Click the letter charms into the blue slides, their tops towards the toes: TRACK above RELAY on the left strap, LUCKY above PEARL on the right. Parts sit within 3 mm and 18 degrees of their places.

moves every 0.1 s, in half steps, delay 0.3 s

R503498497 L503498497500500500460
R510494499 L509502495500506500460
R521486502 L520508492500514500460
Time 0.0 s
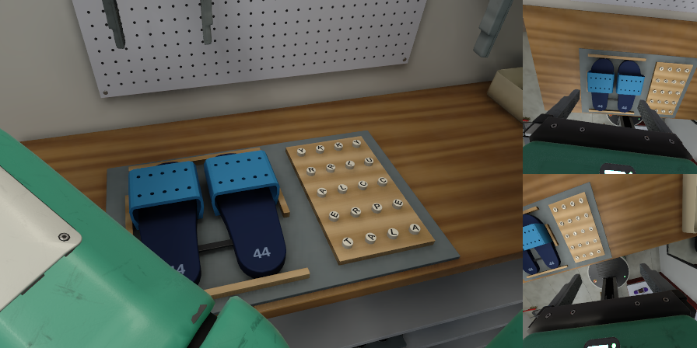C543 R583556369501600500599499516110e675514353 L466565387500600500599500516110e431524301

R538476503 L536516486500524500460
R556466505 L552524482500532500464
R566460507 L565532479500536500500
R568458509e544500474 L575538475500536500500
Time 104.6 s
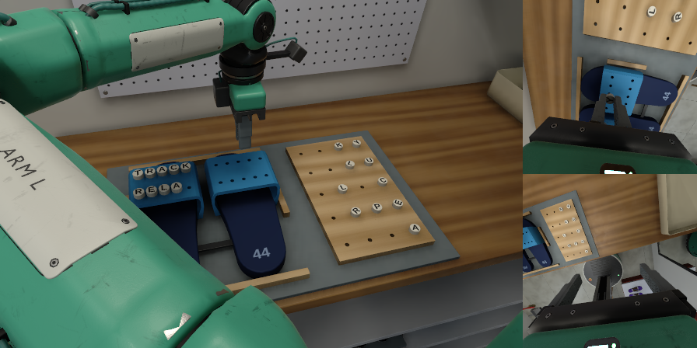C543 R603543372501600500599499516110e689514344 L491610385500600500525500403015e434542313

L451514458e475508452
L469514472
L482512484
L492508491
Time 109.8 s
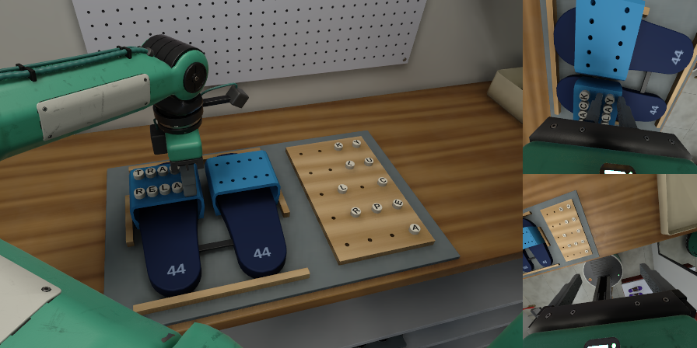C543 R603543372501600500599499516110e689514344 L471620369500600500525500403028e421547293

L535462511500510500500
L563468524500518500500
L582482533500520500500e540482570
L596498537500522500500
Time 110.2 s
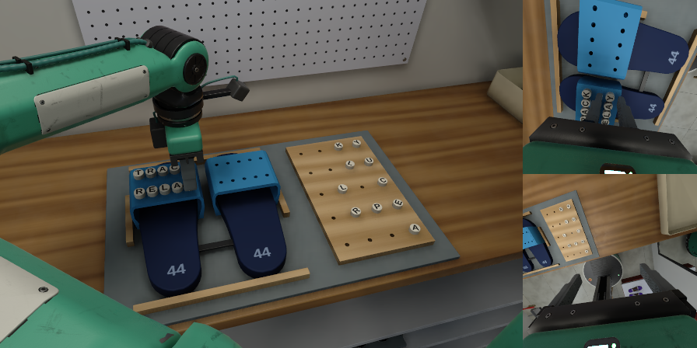C543 R603543372501600500599499516110e689514344 L472616370500600500524500403028e422546293

L600504538500522500500
L602510540500522500500
L599514540500522500500e567500582
L600518538501522499500
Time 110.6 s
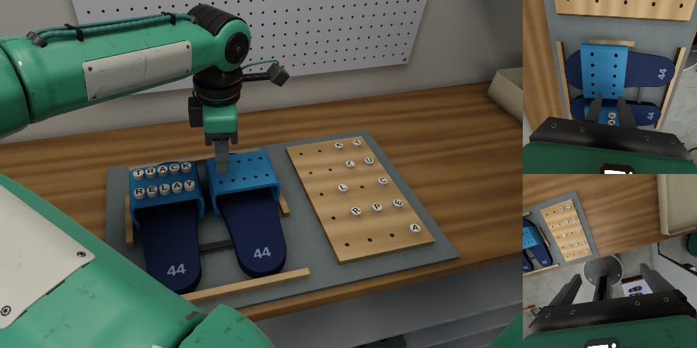C543 R603543372501600500599499516110e689514344 L488612376500600499510499401028e429543306

L600520538503522500500
L597524538501522501500
L597524538500522500500e581516567
L595528538501522499500e580520560
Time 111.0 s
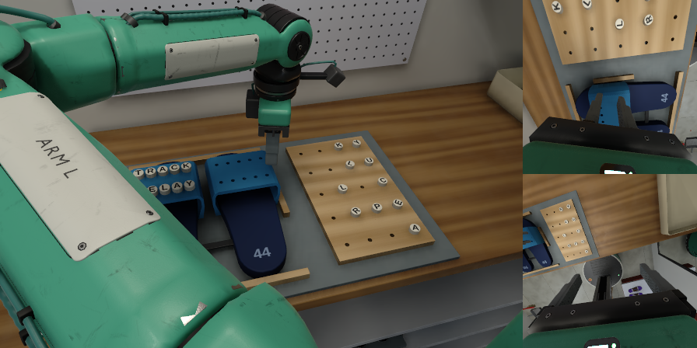C543 R603543372501600500599499516110e689514344 L511616386500600499492499400028e446544326

L593532537501522499500e585526557
L586538532501520499500e584526550
L575540529501520499500e576532541
L554538521501518499500e555530528
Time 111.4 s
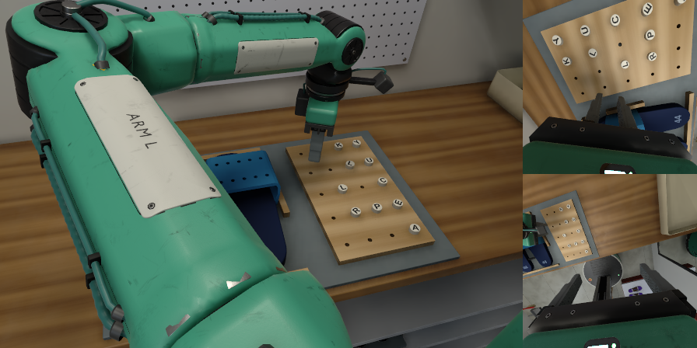C543 R603543372501600500599499516110e689513344 L529621393500600499478499402028e459547336

L533536513501514499500
L514528506503508500500
L503518500501504501500
L500510497500502500500
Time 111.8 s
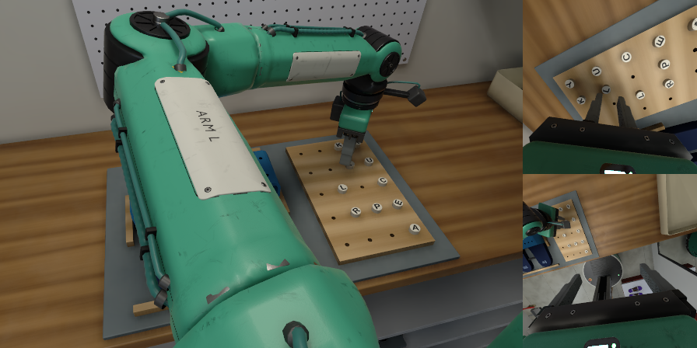C543 R604543372501600500599499516110e689514344 L546631400500600499463499407028e475553345

L500504497
L499500499
hold
hold
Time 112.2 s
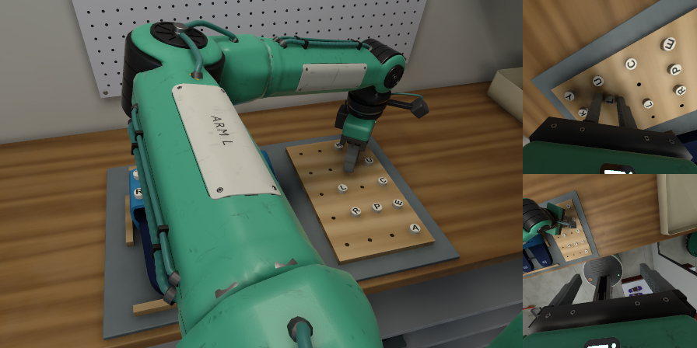C543 R604543372501600500599499516110e689514344 L547635400499600499460499408028e476555346

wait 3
L497498497
hold
L497498497
hold
hold
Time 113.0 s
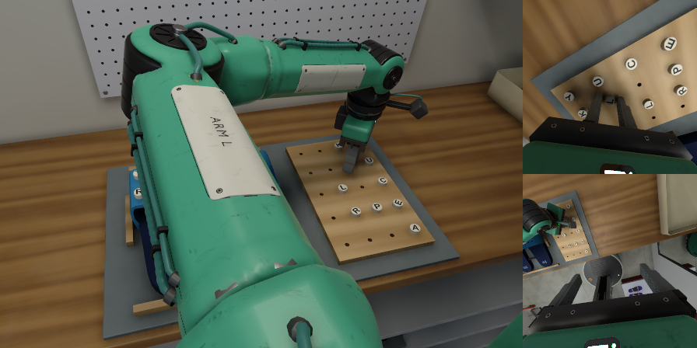C543 R604543372501600500599499516110e689514344 L547635400500600500460499408028e476555346

hold
hold
hold
L499498499500500500472
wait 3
L500492497
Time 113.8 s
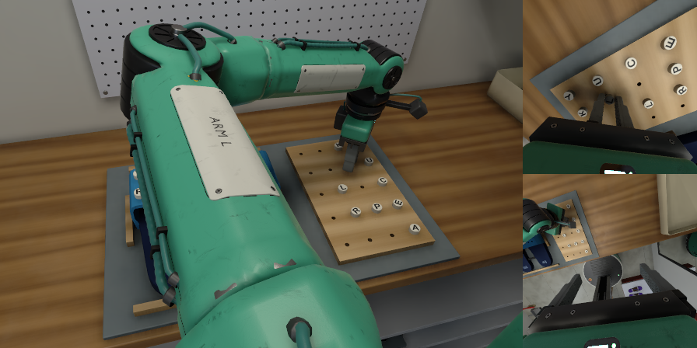C543 R604543372501600500599499516110e689514344 L547635400500600499460499408016e476555346

L500482497
L494468497501498499500
L487452495500492500500
L469442490500484500500
L447440484500478500500e454466477
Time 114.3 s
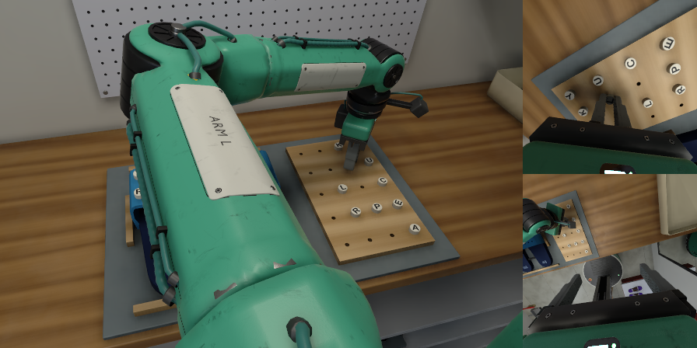C543 R604543372501600500599499516110e689514344 L547633400500600500460499408015e476555346

L423446478500476500500e441464468
L409454475500474500500
L405464473500474500500
L405472473499476499500
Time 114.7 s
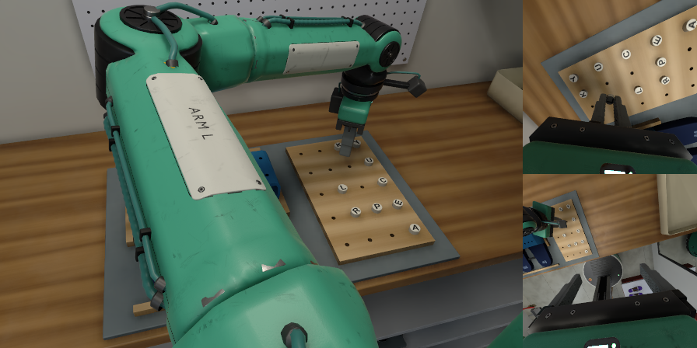C543 R604543372500600500599500516110e689514344 L539621398500600500471500404015e466547340

L402478473497476500500e434490449
L402482473499476501500e436490445
L399486473500474500500e439492442
L401492472500474500500
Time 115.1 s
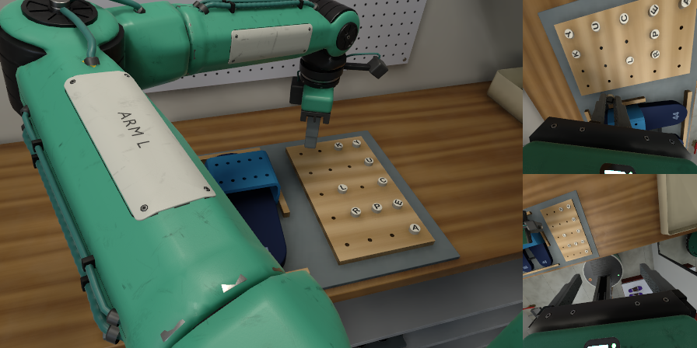C543 R603543372501600500599499516110e689514344 L519614393501600500489500401015e450544330

L402496473500476500500
L409500475499476501500
L423504478499478501500
L441508483500482500500e475500466
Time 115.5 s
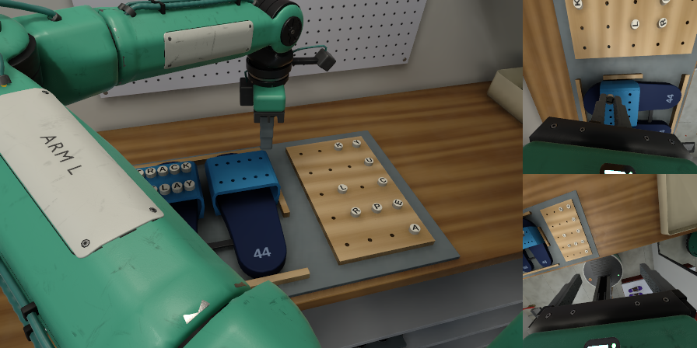C543 R603543372501600500599499516110e689514344 L501612389501600500506500400015e440543320

L459508488501488501500e485502481
L475508490e491502487
L489508494500496500500e499506499
L496504498
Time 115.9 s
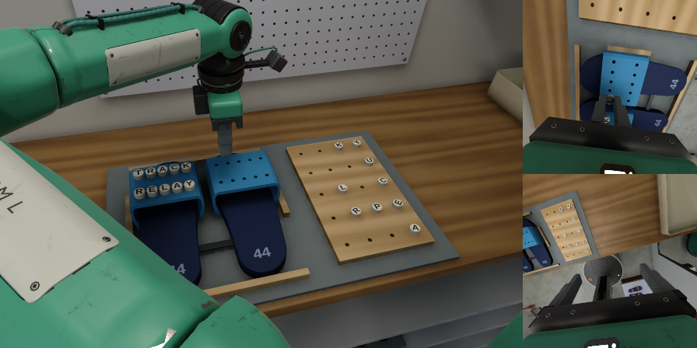C543 R603543372501600500599499516110e689514344 L484613385501600499521499402015e431544310

hold
hold
hold
hold
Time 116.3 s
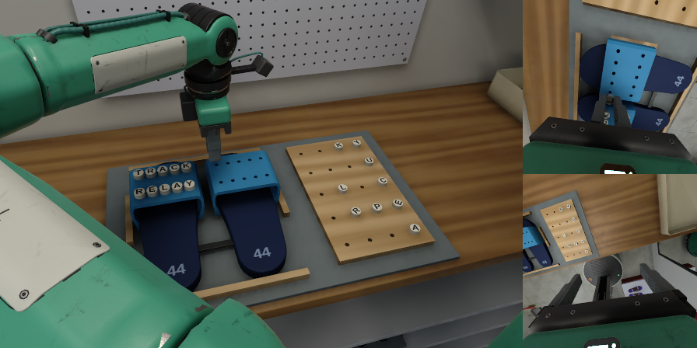C543 R603543372501600500599499516110e689514344 L480615384500600500525500403015e430545307

hold
L504498499
hold
L503498497
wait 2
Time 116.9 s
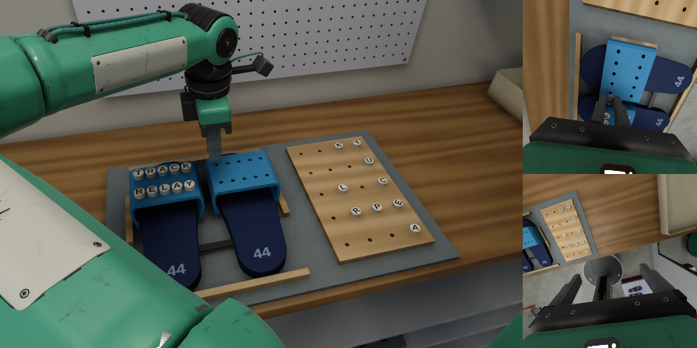C543 R603543372501600500599499516110e689514344 L481615384500600500525500403015e430545308

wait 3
L501508499
L504518499
L504524499
L501522499
hold
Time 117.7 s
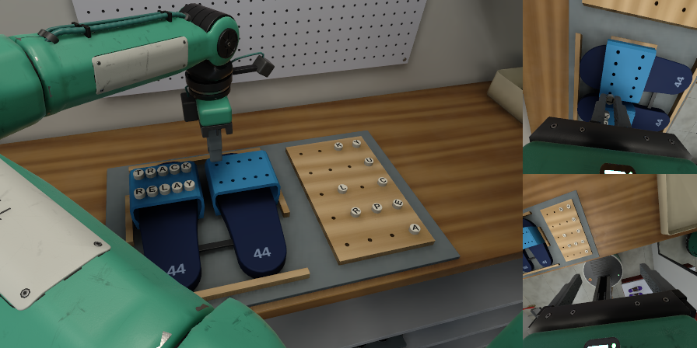C543 R603543372501600500599499516110e689514344 L481616384500600500525500403015e430545308

L501504499
hold
hold
L501512499
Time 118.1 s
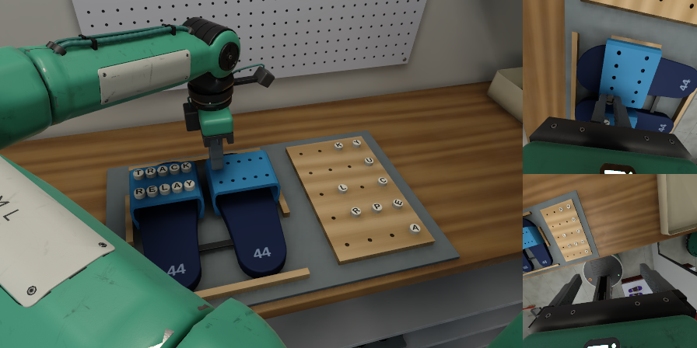C543 R603543372501600500599499516110e689514344 L481620384500600500525499403015e430547308

L501522499
L501526499
L501524499
L501510499
L501498499
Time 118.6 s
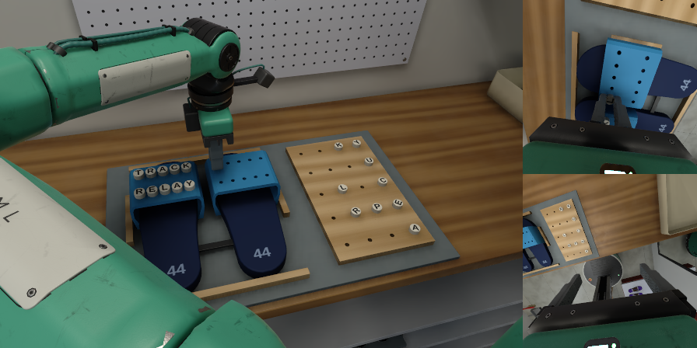C543 R603543371501600500599499516110e689514345 L481620384500600500525500403015e430547309

L501494499
hold
hold
hold
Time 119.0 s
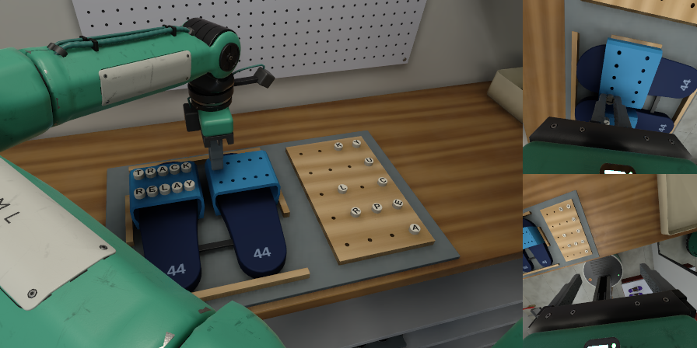C543 R603543372501600500599499516110e689514345 L481620384500600499525499403015e430547309

hold
hold
hold
hold
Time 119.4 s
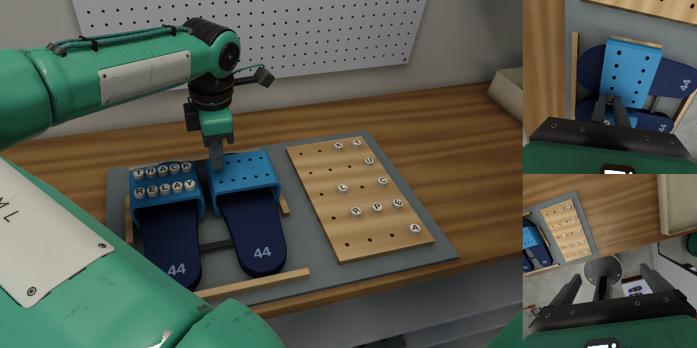C543 R603543372501600500599499516110e689514344 L481620384500600500525500403015e430547308

hold
L500496497
L497500497
hold
L499500496499500501513
hold
L500500497
L501500499
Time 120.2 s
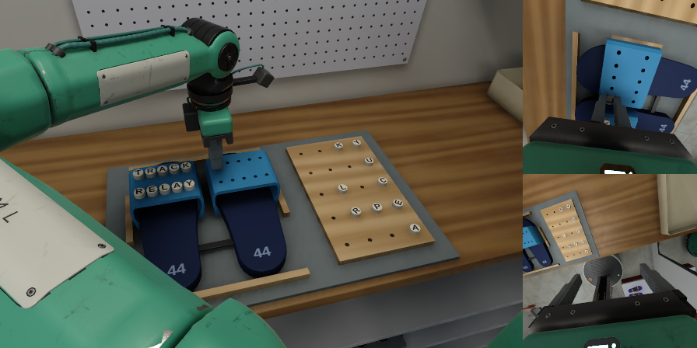C543 R603543372501600500599499516110e689514344 L481620384500600500525500403023e430547308

L501498499
L501486499
L504474499
L521464502e509480510
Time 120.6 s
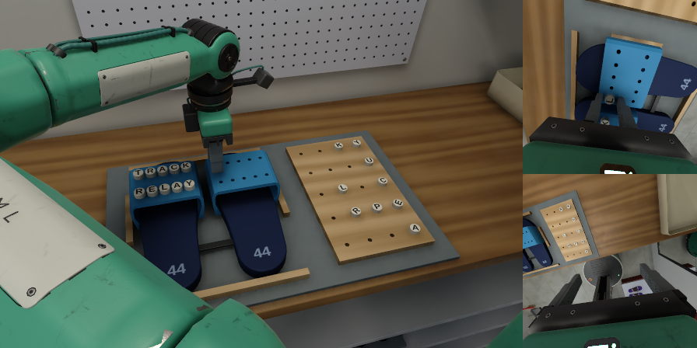C543 R603543372501600500599499516110e689514344 L481621384500600499525499403028e430547308

L542464507
L573476517500502500500
L597492523500504500500
L608508526e562496571
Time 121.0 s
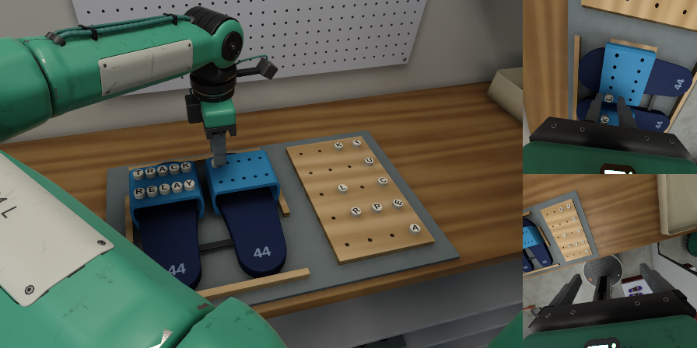C543 R603543372501600500599499516110e689514344 L483615384500600500525500403028e431545309

L611514526
L611518526
L611522526500502500500
L611526526501504499500e582514566
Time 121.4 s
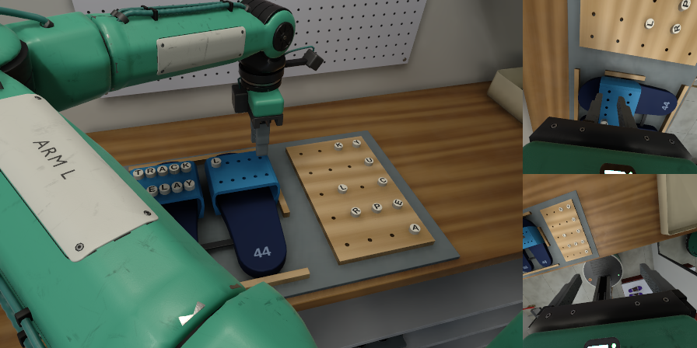C543 R603543372501600500599499516110e689514344 L503615390500600499523499403028e440543320

L609528524e587514562
L611532526503502500500e591520558
L608534526e595528554
L601534524500502500500e594530546
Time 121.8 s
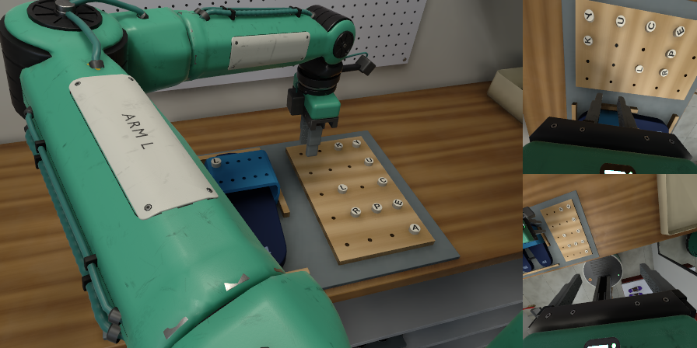C543 R603543372501600500599499516110e689513344 L530621396500600499522499402028e460546337

L590534521e585532536
L569532516501502499500e567528525
L548528511
L522522507
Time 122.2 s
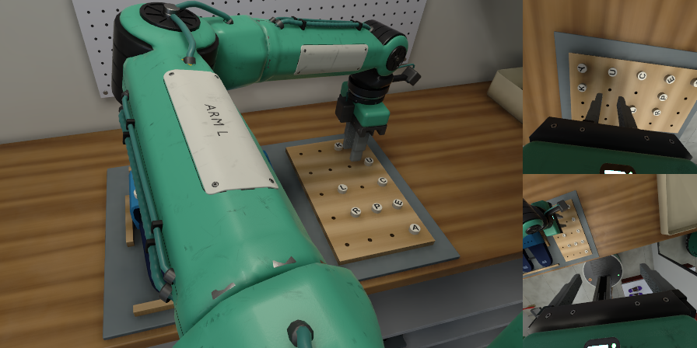C543 R604543372501600500599499516110e689514344 L551628401499600499520499402028e479551347

L507518502501502499500
L499512499
L497504497
hold
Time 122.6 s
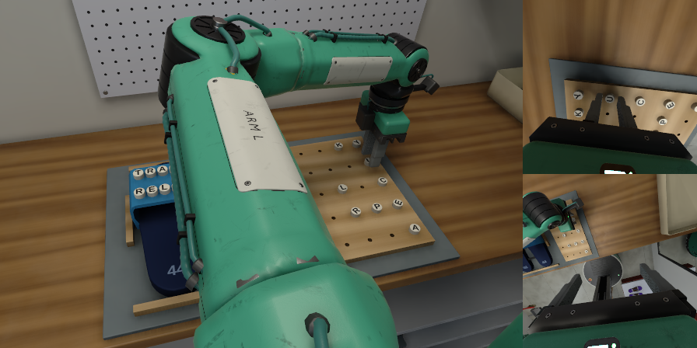C543 R604543372501600500599499516110e689514344 L558634403500600499519500402028e486555349

hold
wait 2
L497498497
hold
L497498497
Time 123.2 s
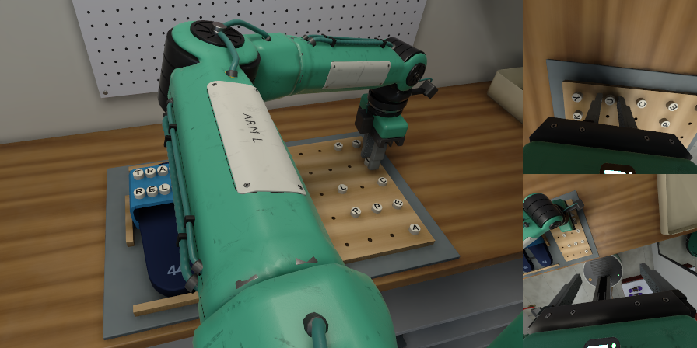C543 R604543372501600500599499516110e689514344 L557635403500600500519500402028e486556349

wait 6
L499498499500500500472
hold
hold
hold
